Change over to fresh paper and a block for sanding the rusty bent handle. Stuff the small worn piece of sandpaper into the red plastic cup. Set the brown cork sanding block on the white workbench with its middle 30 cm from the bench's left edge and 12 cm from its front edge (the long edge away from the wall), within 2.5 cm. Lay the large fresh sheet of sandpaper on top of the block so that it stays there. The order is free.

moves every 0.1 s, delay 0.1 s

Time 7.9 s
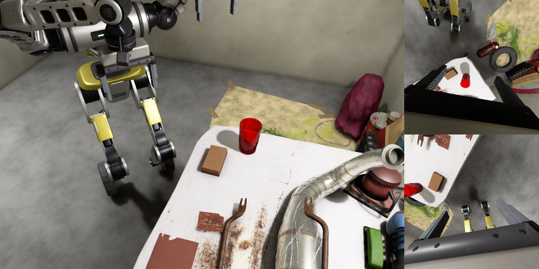C544 R454613406500600500411500455110e384570421 L511595483500600500589500546110e511561552

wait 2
L502501499499499499500
L505503497498499498500
L509504496498498496500
L512506495497497495500e498499503
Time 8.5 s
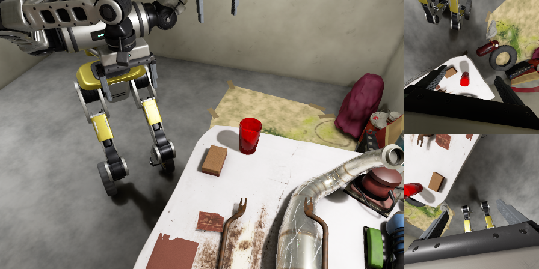C544 R454613406500600500411500455110e384570421 L513596482503600498588498547110e511561552

L516507493495497493500e497499505
L519507492494496491500e497500506
L523508491493496490500e498501506
L526508490492497489500e498502507
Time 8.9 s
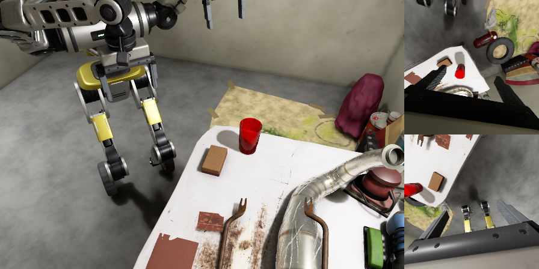C544 R454613406500600500411500455110e384570421 L521599479516598490585492553110e510561555

L529507490491497487500e497502508
L531506490490497485500e497502509
L533505490490499484500e497502510
L533504490490501483500e497503510
